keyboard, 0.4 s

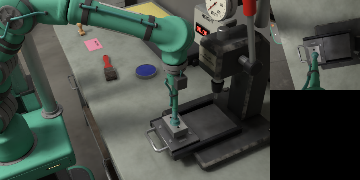R 66 640 630, 0 100 0, 93 0 38, 0. Camera 747, -6 62 78, 100 10 0

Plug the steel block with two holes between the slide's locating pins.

> f13
